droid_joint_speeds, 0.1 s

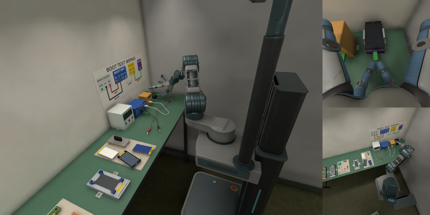R joints 10 55 40 91 -45 20 99, 635 -382 56, 72 2 -69, -50 -67 -54, 121, tips 0 -126 136, 126 0 136, 0 14 159, -13 0 159. Torso joints 541. Base. Camera 6 752 635, 43 -76 -49, -89 -44 -9

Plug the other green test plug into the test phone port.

[-0.01, -0.02, 0.00, -0.02, 0.01, 0.00, 0.01, 0.34, 0.000, 0.000, 0.000, 0.000, 0.000, 0.000, 0.000, 0.000, 0.000, 0.000, 0.000, 0.000, 0.000, 0.000, 0.000, 0.00]
